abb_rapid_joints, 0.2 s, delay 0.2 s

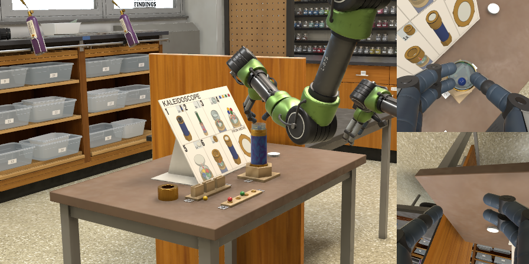R joints 18 -21 125 -51 -65 -90, 409 -430 103, 46 -29 -84, 9 96 -28, 52, tips 0 -35 145, 12 34 146, -12 34 146. L joints -21 20 100 51 -101 72, 573 -89 204, 41 -40 -82, -70 -71 0, 17, tips 0 18 146, 12 -17 147, -12 -17 146. Torso joints 669. Base. Camera -581 1553 540, 64 -74 -19, -76 -65 -2
T_ROB_R: MoveAbsJ [18.4,-21.1,124.6,-50.6,-64.7,-90.4], vmax, fine, tool0;
T_ROB_R: g_MoveTo 52.3;
T_ROB_R: Set_thumb [0.0,-35.2,144.9];
T_ROB_R: Set_index [11.5,34.4,146.4];
T_ROB_R: Set_middle [-11.5,33.9,146.2];
T_ROB_L: MoveAbsJ [-20.5,20.0,99.5,51.4,-100.8,71.9], vmax, fine, tool0;
T_ROB_L: g_MoveTo 17.4;
T_ROB_L: Set_thumb [0.0,18.0,145.6];
T_ROB_L: Set_index [11.5,-16.6,146.6];
T_ROB_L: Set_middle [-11.5,-16.6,146.5];
Set_torso [669.2];
Set_base [0.0,0.0,0.0];

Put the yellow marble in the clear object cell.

T_ROB_R: g_MoveTo 53.0;
T_ROB_R: Set_thumb [0.0,-35.5,144.9];
T_ROB_R: Set_index [11.5,35.1,146.4];
T_ROB_R: Set_middle [-11.5,34.2,146.2];
T_ROB_L: MoveAbsJ [-19.8,18.9,102.8,50.0,-101.4,75.1], vmax, fine, tool0;
T_ROB_L: g_MoveTo 19.7;
T_ROB_L: Set_thumb [0.0,18.7,145.6];
T_ROB_L: Set_index [11.5,-18.5,146.6];
T_ROB_L: Set_middle [-11.5,-17.8,146.5];
Set_base [0.1,0.3,0.0];
